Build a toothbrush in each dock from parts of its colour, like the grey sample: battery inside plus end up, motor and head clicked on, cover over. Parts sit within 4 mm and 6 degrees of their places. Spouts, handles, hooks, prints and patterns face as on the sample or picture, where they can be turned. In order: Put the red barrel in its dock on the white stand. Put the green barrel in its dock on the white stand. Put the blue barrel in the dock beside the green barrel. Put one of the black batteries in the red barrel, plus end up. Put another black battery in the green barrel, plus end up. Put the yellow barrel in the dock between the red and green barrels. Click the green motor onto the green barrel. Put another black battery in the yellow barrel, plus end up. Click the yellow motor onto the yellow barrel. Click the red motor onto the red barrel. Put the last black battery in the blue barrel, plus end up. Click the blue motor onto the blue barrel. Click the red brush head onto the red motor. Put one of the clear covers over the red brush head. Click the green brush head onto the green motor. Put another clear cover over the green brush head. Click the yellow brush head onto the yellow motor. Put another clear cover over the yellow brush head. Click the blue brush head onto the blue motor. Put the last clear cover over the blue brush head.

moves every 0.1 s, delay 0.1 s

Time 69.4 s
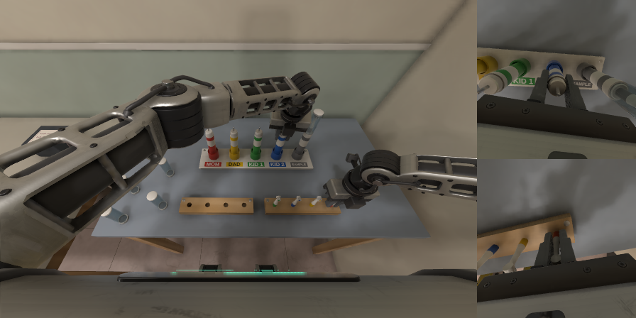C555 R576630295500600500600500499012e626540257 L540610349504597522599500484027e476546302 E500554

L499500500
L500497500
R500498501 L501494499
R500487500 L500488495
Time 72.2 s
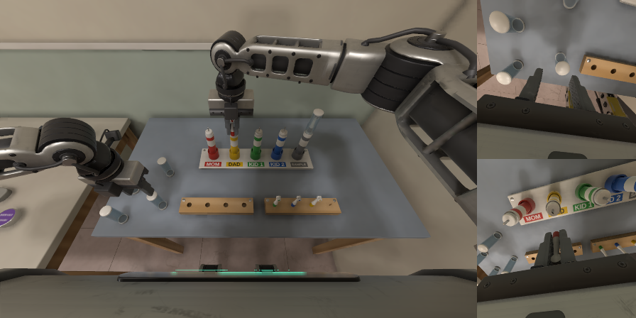C555 R493592341500600499600500500012e557533309 L428608294501600504600499497047e372535250 E500554

R464489516 L451503481498498501500
R466491515 L458504484498499500500
R471495514 L467506487498499500500
R482502510 L481509492
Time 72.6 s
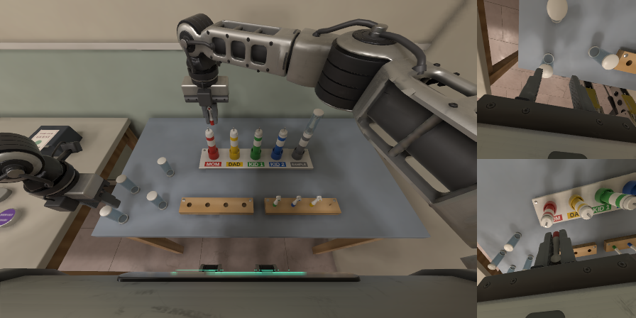C555 R478588347500600499600500500012e537532306 L410609287501600501600499499047e370530230 E500554

R493508505 L492510497499500501500
R499507502 L498506500
hold
L500501500
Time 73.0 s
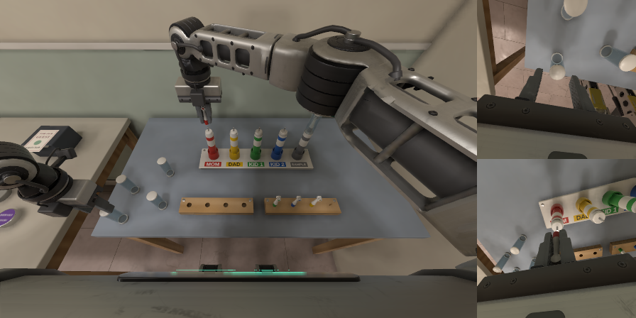C555 R476590348500600500600500500012e534533305 L407612286500600500600500499047e370530230 E500554

hold
R500501500 L500502500
R501506500 L501510501
R501511500 L501519502
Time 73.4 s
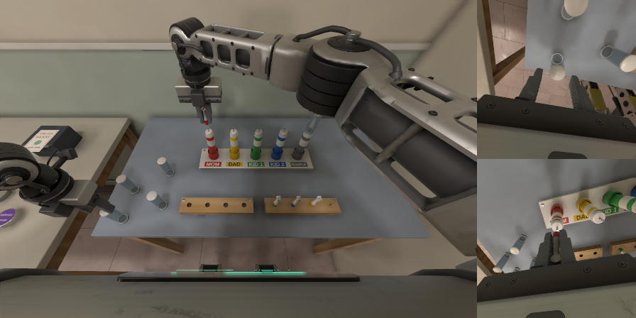C555 R476591348500600500600500500012e534533306 L407614286500600500600500499047e370531231 E500554

R501511500 L501522501
R500508500500501499500 L500521500
L500516500
R500501500500500500500 L500510500
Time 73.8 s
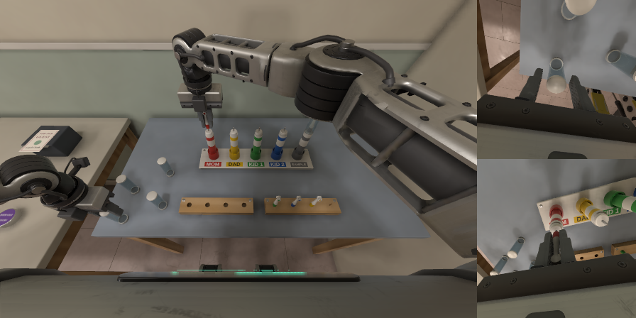C555 R476595348501600500600499499012e534535305 L408623286500600500600500499047e370533236 E500554

R500500500 L501504500
L500501500
hold
L500500500500499500477
hold
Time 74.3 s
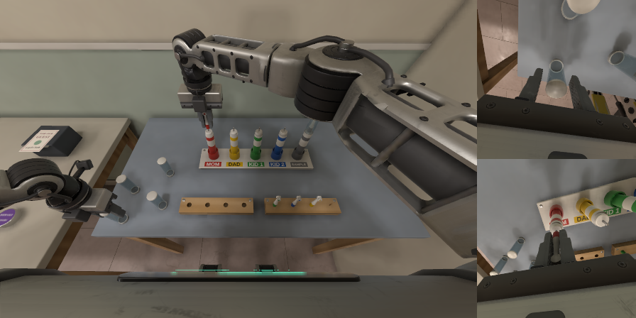C555 R476595348500600500600500499012e534535305 L408624286500600500600500499047e370533237 E500554

L500500500500500500500
hold
hold
L500500500500500500493
L500500500500500500504
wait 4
R500516500
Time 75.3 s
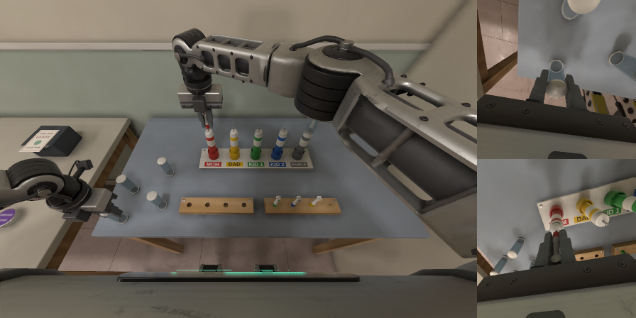C555 R476595348500600500600500499012e534535305 L408624286500600500600500499029e370533237 E500554

R500529500
R500525500
R501519500
R501510500
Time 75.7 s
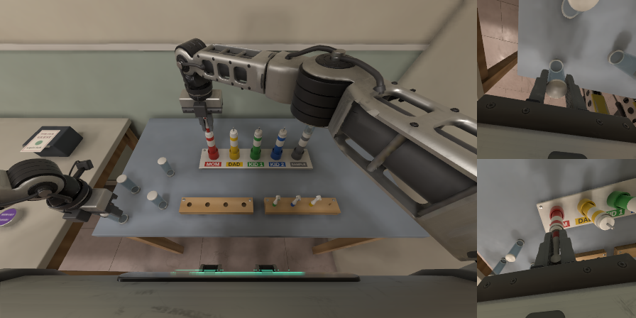C554 R476599349500600500600500499012e533538306 L408624287500600500600500499029e370533238 E500554

R501501500
R501499500
hold
hold
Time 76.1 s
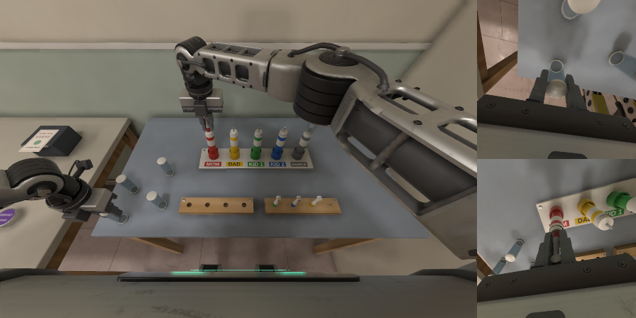C555 R476598348500600500600500499012e534537305 L408624286500600500600500499029e370533237 E500554

hold
R500499500500500500528 L501488501
R500498500 L504475503
R500496500 L513470512
R500494499 L523470523
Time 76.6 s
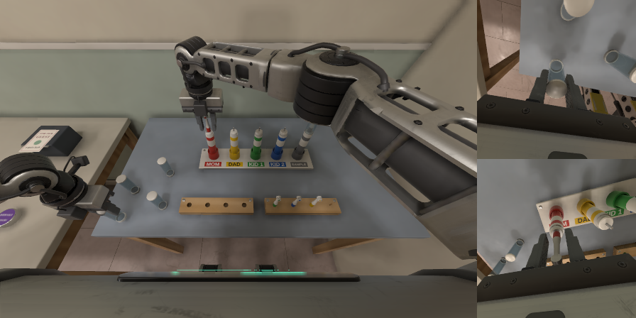C555 R476598348500600500600500499040e534536305 L409617288500600500600500500029e370532236 E500554

R500490495 L529471528
R502486489 L530472528
R509491476 L530473528
R517500466500500500492 L530474529e509497543
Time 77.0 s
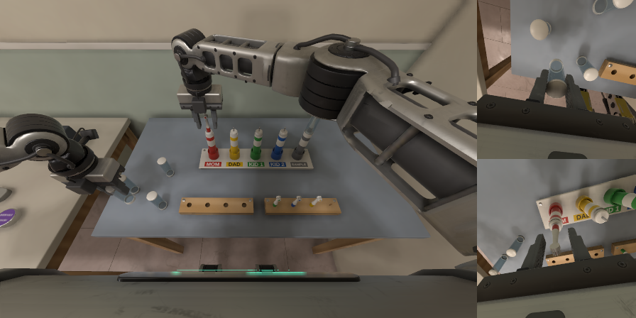C555 R477593344500600500600500499040e541534307 L422604300500600500600500499029e372535252 E500554

R526507464 L531474529
R531510467499500500500 L531473528
R534511469 L531474527
R535511471 L531474528
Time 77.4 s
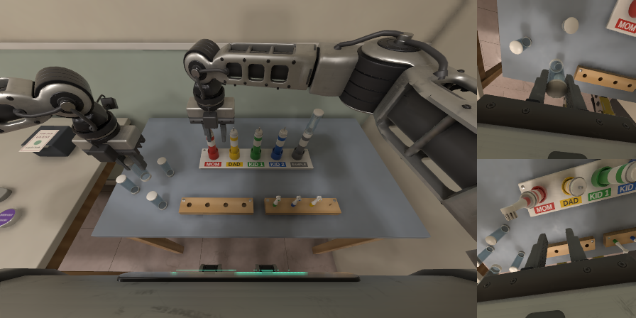C555 R488596329500600500600500499032e560535309 L436592312500600500600500499029e379533271 E500554

R536511472 L531474528
R536511472 L531474528
R535511472 L531474528
R535512472 L531474528e531485531
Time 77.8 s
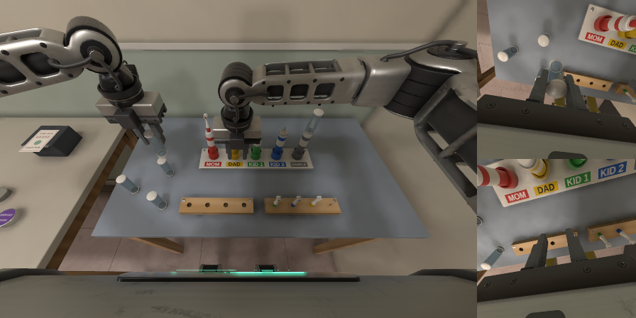C555 R504600317500600500600500499032e577537305 L450581324500600500600500499029e391529287 E500554

R535511472 L531474528
R535510473 L531474528
R531510476 L531476528
R527510479 L532478529
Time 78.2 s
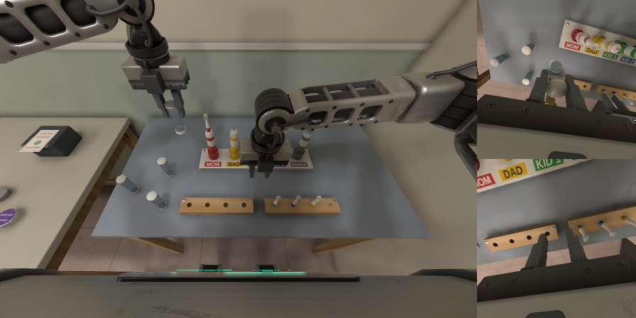C555 R519605304500600500600500499032e592539299 L464569337500600500600500499029e406522299 E500554

R525511480 L529485526
R523511482 L524492521
R515512488e513501491 L514501513
R506512495e504502497 L505508506
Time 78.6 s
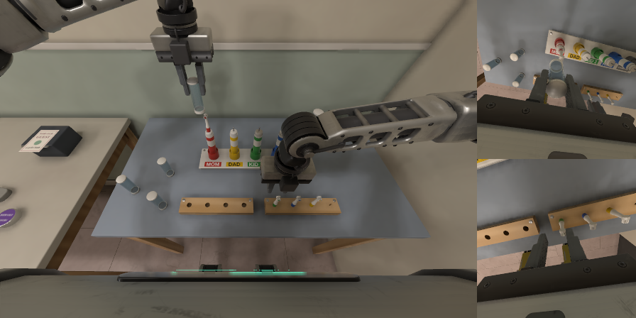C555 R530610296500600500600500499032e601540293 L476563347500600500600500499029e419520304 E500554

R501507499 L500507502
hold
L501500500
hold
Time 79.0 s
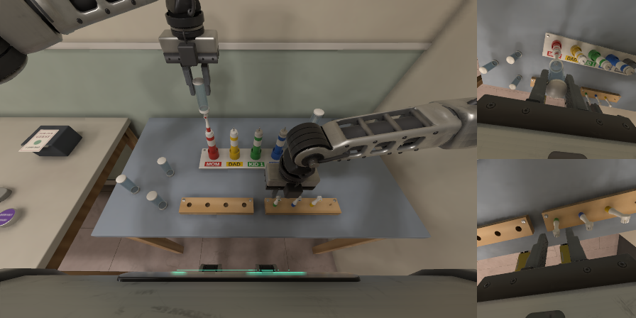C555 R531612295500600500600500499032e601541293 L476565348500600500600500499029e420521305 E500554

R500502501 L500503500
R500514500 L500515500
R500528499 L500529501
R500536500 L499540501
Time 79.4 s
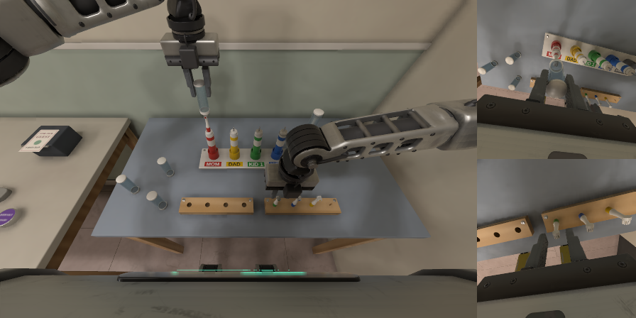C555 R531616295500600500600500499032e600544293 L476570348500600500600500499029e419524305 E500554

R499536500 L499543501
R500526500 L500533500
R500513500501500500474 L501520499
R500505500 L500516500
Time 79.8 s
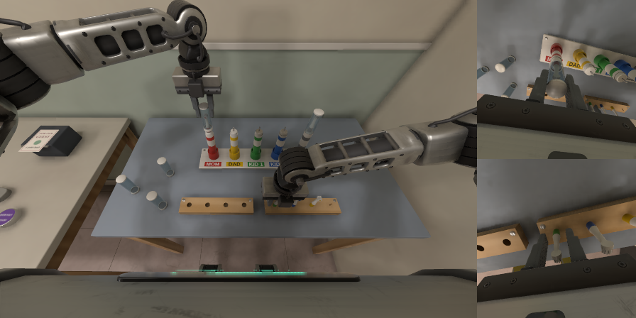C555 R531630295500600500600500499032e598550292 L476586348500600500600500499029e419531305 E500554

L500517500
L500509500
L500502499500500500524
L499501500
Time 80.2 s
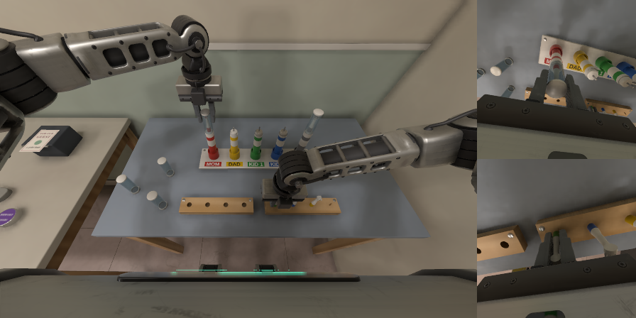C555 R530630295500600500600500499012e598551293 L476589348500600501600500499031e419533305 E500554

hold
hold
hold
hold
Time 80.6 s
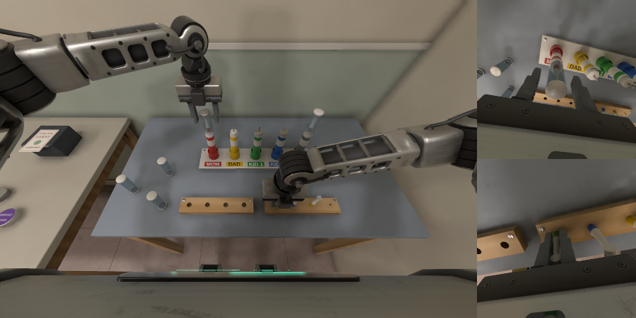C555 R531630295500600500600500499012e598551292 L476589348500600500600500499053e418532305 E500554

R500487500 L500492495
R499473502 L498486488
R497470513 L491493476
R494472525 L482505467500500500495
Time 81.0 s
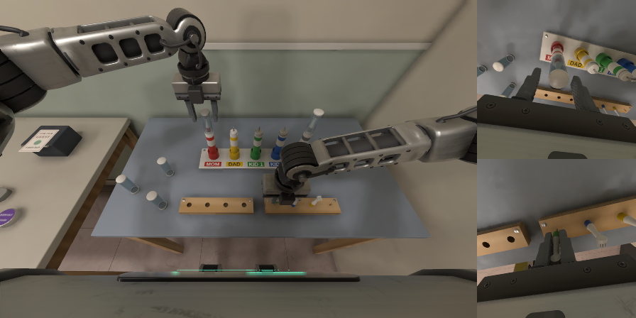C555 R530621298500600501600500499012e599546293 L474586343500600501600500499053e414531303 E500554

R492473532 L470512468e463501481
R492475533 L462514475
R492476533 L459513480
R492476534 L458514482
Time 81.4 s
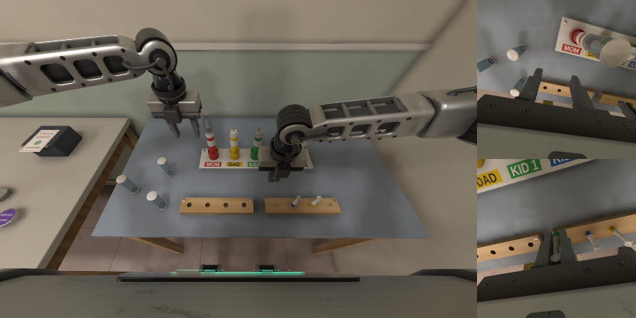C555 R527610312500600500600500499012e596539297 L459591331500600501600500499048e397533293 E500554

R492476535 L457514483499500500500
R492476534 L457514483
R492477534 L457514484
R492477534 L457514484
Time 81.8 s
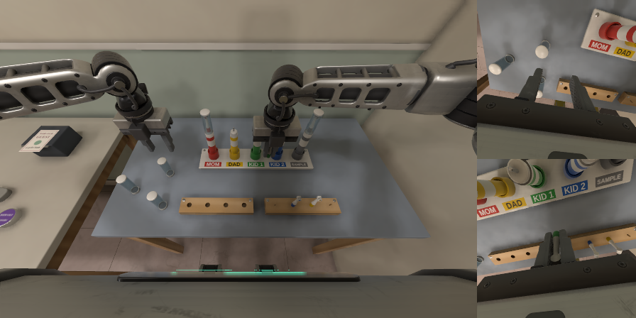C555 R523599327500600500600500499012e589535301 L440598323500600500600500499048e384535278 E500554

R492477535 L457514484
R492479535 L457514483
R492482533 L458515484
R493487528 L459515484
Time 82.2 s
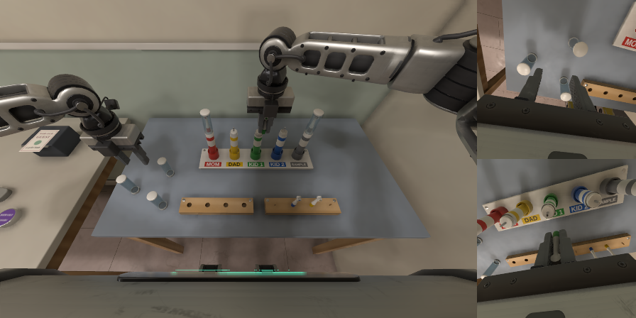C555 R520590343500600500600500499012e581531304 L421604316500600500600500499048e375535262 E500554

R496497518 L464515487
R498506508 L471515489
L483514493
L493512497
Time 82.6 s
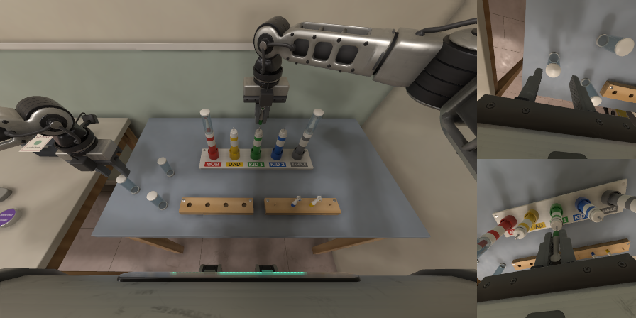C555 R519590348500600500600500499012e577531306 L408611311500600500600500499048e372535252 E500554

L498507500
hold
hold
R500501500
hold
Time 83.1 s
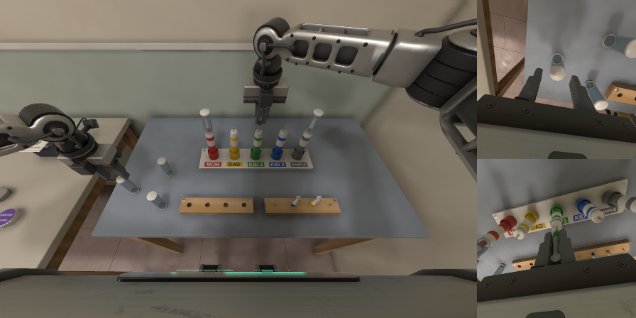C555 R519590348500600500600500499012e577531306 L407613311500600500600500499048e372536252 E500554

hold
R500505500 L501510501
R500510500 L502520501
R500511500 L501523500
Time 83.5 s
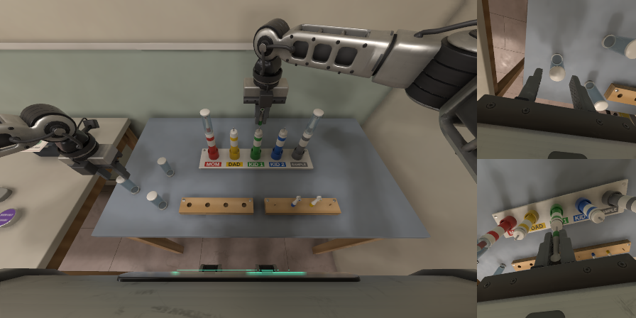C555 R519592348500600500600500499012e577532306 L408616312500600500600500499048e373537254 E500554

R500508500 L500521500
L500516500
R500501500 L500510500
L500505500
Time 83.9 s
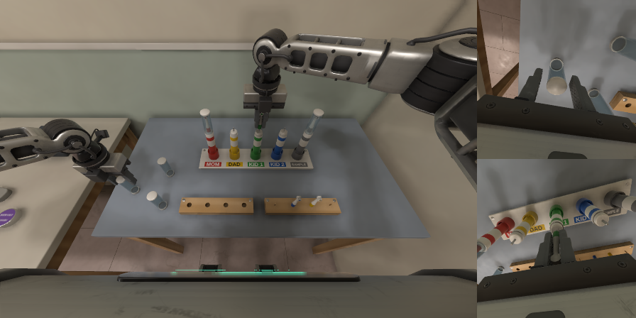C555 R519595348500600500600500499012e577533306 L408624312500600500600500499048e374539256 E500554

hold
hold
L500499500500500500476
hold
